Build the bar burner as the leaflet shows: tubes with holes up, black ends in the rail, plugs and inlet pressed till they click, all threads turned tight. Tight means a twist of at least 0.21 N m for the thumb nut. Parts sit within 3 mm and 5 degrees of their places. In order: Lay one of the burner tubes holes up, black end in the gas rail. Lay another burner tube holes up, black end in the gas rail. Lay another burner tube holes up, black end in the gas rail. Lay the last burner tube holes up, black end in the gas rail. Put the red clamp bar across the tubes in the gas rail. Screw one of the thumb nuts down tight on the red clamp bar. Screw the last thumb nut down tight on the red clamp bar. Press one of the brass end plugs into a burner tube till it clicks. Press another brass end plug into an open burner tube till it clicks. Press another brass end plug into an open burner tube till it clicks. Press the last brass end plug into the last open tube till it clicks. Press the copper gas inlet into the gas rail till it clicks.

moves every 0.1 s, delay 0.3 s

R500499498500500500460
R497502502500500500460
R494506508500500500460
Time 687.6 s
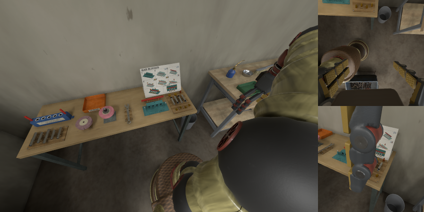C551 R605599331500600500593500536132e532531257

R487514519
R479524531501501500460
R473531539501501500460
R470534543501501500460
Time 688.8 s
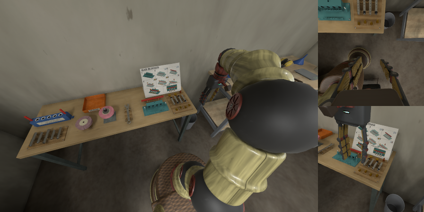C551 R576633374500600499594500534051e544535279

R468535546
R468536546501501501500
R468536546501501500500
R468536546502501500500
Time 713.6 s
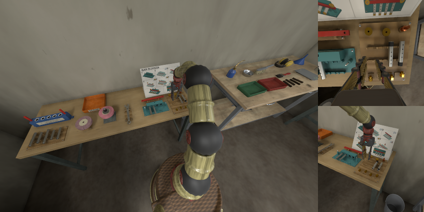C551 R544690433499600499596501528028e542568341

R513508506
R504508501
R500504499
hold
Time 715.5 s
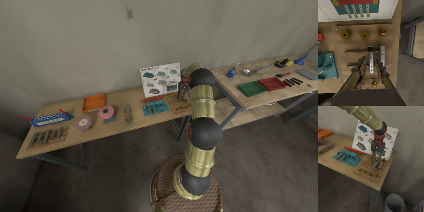C551 R556697438500600499596500528028e547575347

hold
hold
R499498498500500500485
hold
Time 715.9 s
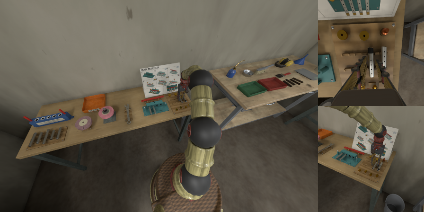C551 R556702438500600499596500528028e548577348

hold
hold
hold
hold
hold
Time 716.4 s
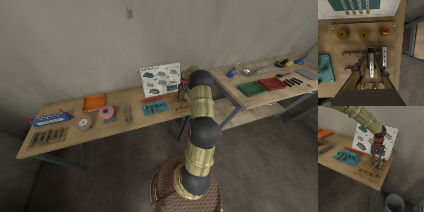C551 R556702438500600499596500528027e548577348

hold
R500498499501500500493
R500498499501500500504
R500498499500500500500
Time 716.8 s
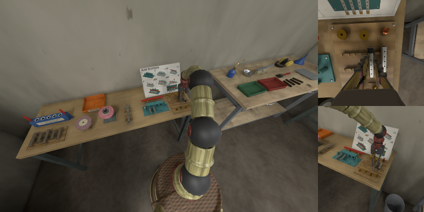C551 R556702438500600499596500528018e548577348

hold
hold
hold
hold
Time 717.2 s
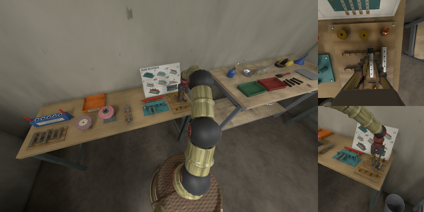C551 R556702438500600499596500528018e548577348

hold
R498490498
R495482496
R484477489
R469478480
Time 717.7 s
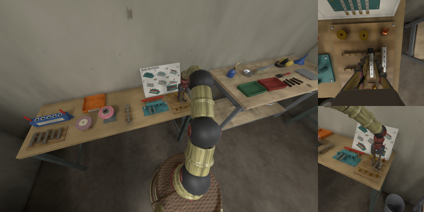C551 R556702438500600499596500528018e547576348

R454480471
R444483466
R440488463
R440489463
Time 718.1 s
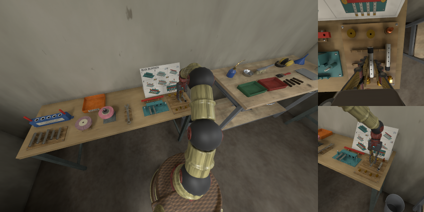C551 R547693432500600500596500528018e541567340

R441492464
R442494465
R450501469
R460508475498500501500
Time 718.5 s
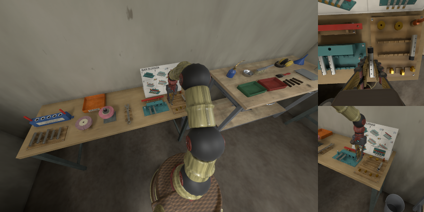C551 R522688417501600500596499528018e530558329

R475518484
R489524493
R498523497
R501515499
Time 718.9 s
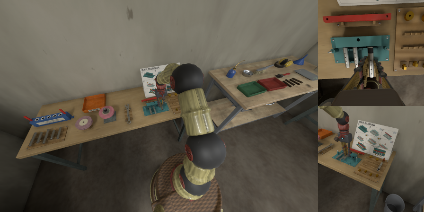C551 R502690406501600499596499528018e523558326

R501506499501500500500
hold
hold
hold
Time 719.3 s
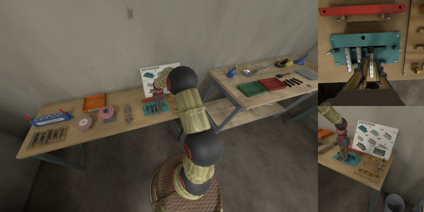C551 R500699404500600498596500528018e522561328

hold
hold
R502499500
hold
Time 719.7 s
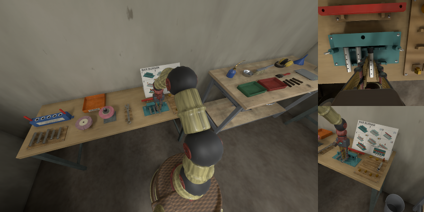C551 R500699405500600499596500528018e522561328

hold
hold
R501499499
R501501500
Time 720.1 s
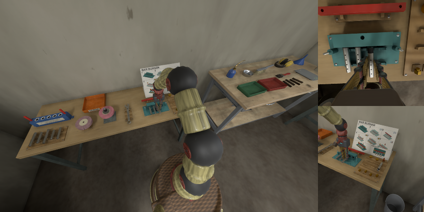C551 R501700405500600499596500528018e522561328

R501502501
R500501502
R500499503
R499498503
R499498504
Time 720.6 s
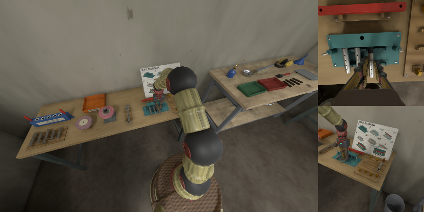C551 R501701405501600499596500528018e522562329

R499498505
R499498505
R499498504
R499498503
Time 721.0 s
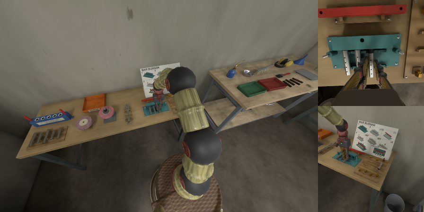C551 R500701407501600499596500528018e521563331

R500498503
Re499510503
hold
hold
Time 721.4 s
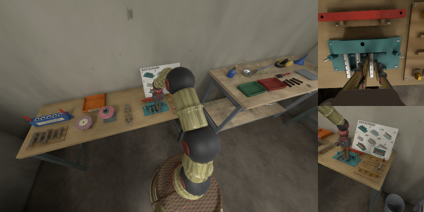C551 R499701409501600499596500528018e521564332

R500498501500500500510
R500498501500500500507
hold
hold
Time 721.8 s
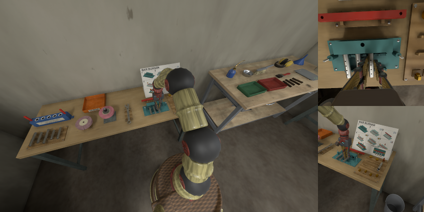C551 R499701409501600498596500528018e521565332

hold
hold
hold
hold
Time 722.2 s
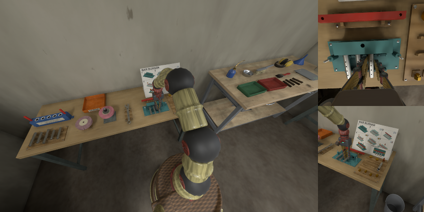C551 R499701410501600498596500528028e521565332

hold
R501491499
R502482500500501500500
R506477502500507500503
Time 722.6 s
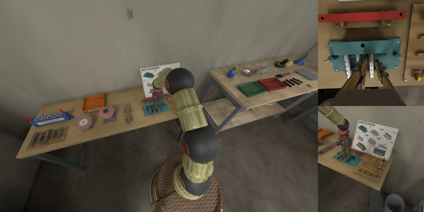C551 R499701410501600498596500528025e521564332

R512478504500515500500
R523482510501529500500
R533487515500542500500
R540493517500550501503
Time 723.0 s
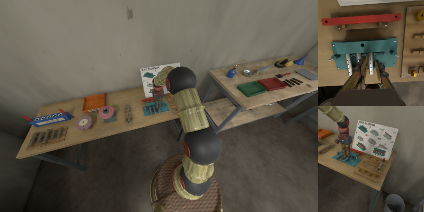C551 R501694410501600498598500521025e523561329

R542497518500554500500
R543499518500555499500
R542500519501555499500
R542500518501555499500
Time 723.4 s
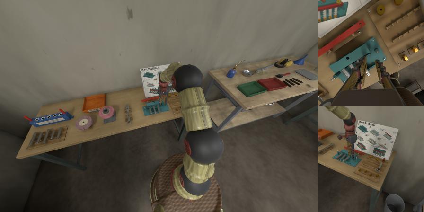C551 R515690417499600499591500458028e530561332

R541499518501555499500
R541499518501555500500
R541500518501556500500
R542500518500556499500
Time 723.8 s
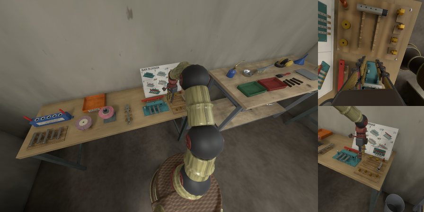C551 R533690425499600499530499405028e538565337

R541499518500555499500
R538500517500552499500
R534500515501547499500
R527502511501538499500
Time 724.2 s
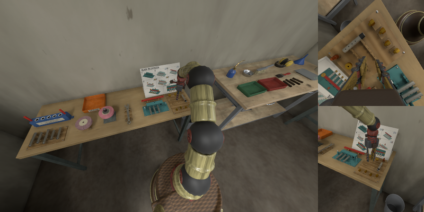C551 R551691434499600499449499414028e546570343

R520503507501528499500
R510506504500516499500
R504507501500506499500
hold
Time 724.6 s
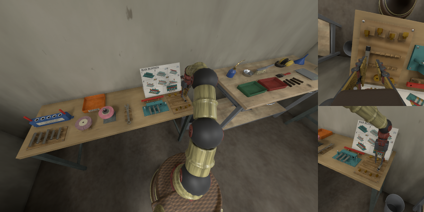C551 R565693440499600499407499462028e552575347

R500499499501500500500
hold
hold
hold
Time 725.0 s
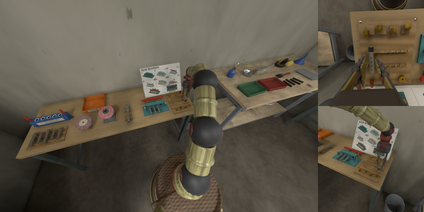C551 R567695441500600499404500471028e552577348

hold
R498498498
R497498498
hold
hold
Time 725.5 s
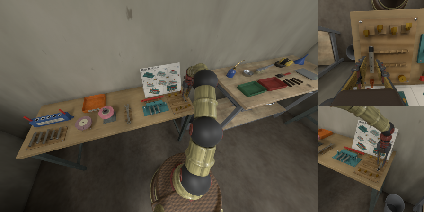C551 R567695441500600500404500471028e552577348

hold
R500502499
R500506499
R500510498
R500510499
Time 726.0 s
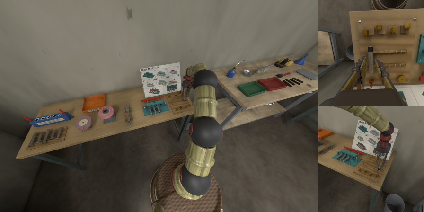C551 R566695441500600500404500471028e552577349

R500508499
R499505499
R499502498
hold
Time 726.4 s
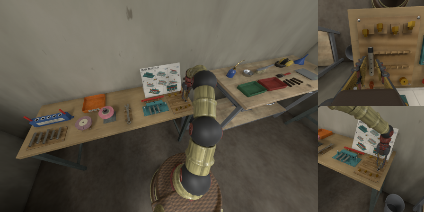C551 R566700441500600499404500471028e552580350

hold
R500498499501500500485
R500498499
hold
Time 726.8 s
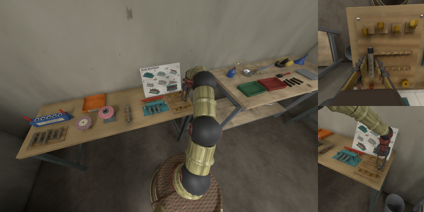C551 R566702441500600500404500471028e552580350

hold
hold
hold
hold
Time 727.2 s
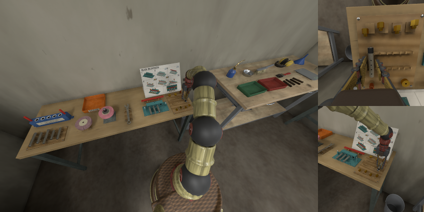C551 R566702441500600500404500471026e552580350

hold
R499498499500500500493
R499498499500500500504
hold
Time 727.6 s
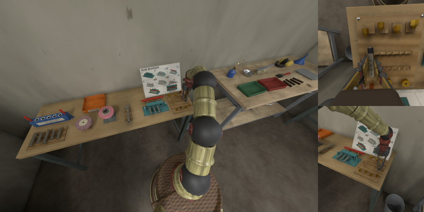C551 R566702441500600500404500471018e552580350

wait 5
R499493498500499500500
R497487497500497500500
R492484494500487500500
R484485489500476500500
R476487484500464500500
R470489481499454500500
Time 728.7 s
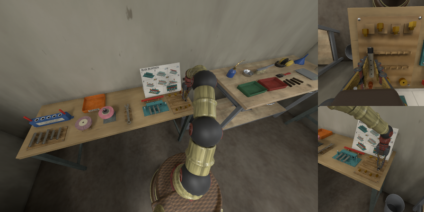C551 R565698440500600500407500463018e551577348

R467491479499450500500
R466492480499448500500
R467492479499448500500
R467492479499448501500
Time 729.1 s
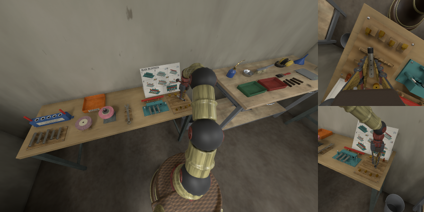C551 R553694433500600500447500415018e546570343

R467491479499448501500
R467491479500448501500
R467492479500448501500
R467492479499448500500
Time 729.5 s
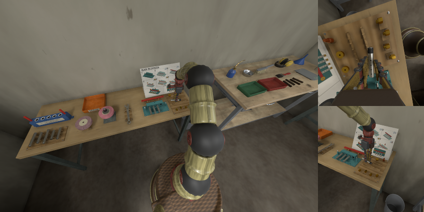C551 R539691425500600499523499403018e539564336

R467492480499447500500
R467493480500448500500
R469496480500451501500
R471499481499454501500
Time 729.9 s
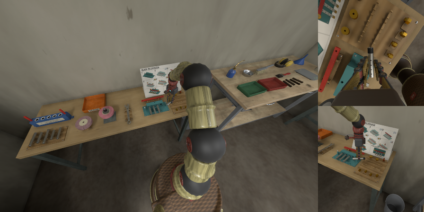C551 R525689416500600499586499448018e533559330

R477505485499463500500
R483511490500472500500
R491518493500483501500
R497521496500493501500
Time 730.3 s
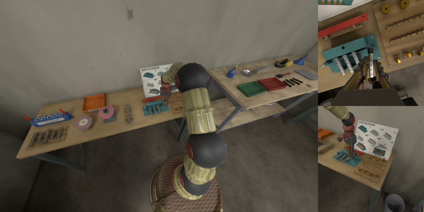C551 R513689409501600499599499513018e528557326

R500518498
R500512499
R501505499500500500500
Re499508500
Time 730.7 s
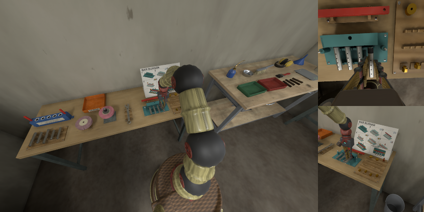C551 R510698407500600499596500528018e526560329

hold
R500498499
hold
R500500500
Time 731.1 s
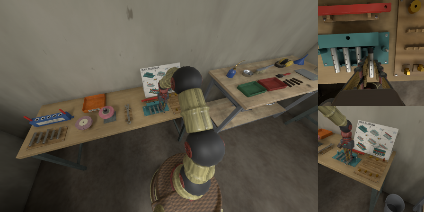C551 R510700407500600499596500528018e526562329

R500502501
R500502502501500500500
R500500503
R500498503
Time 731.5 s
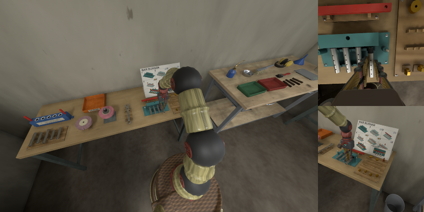C551 R510700408500600499596500528018e526562330

R499498504
R499498505
R499498505
R499498504
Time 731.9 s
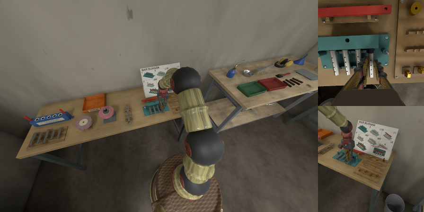C551 R509701409500600499596500528018e526563331

R499498503
R499498502
R499498502
hold
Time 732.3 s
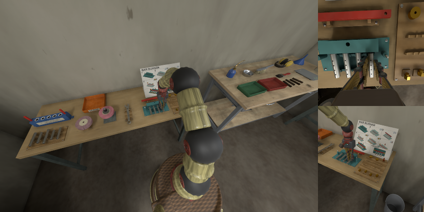C551 R509701412500600499596500528018e525564332

R500498501
hold
hold
R500498499
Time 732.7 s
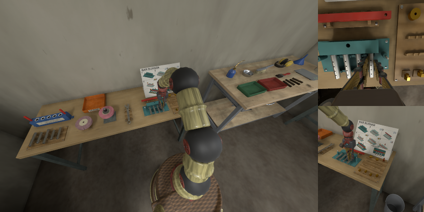C551 R508701412500600499596500528018e525564333

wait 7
R500498499500500500510
R500498500500500500507
R500498501
hold
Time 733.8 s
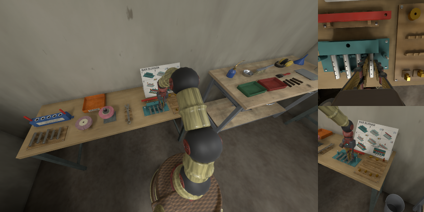C551 R508701412501600499596500528018e525564332

hold
hold
hold
hold
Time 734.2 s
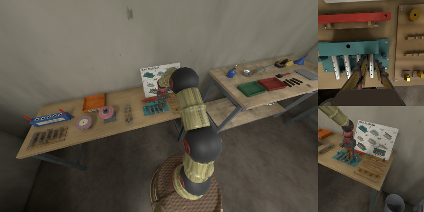C551 R508701413501600499596500528025e525565333

hold
hold
R501499499
R502499499
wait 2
R501490499
R500482500500498500503
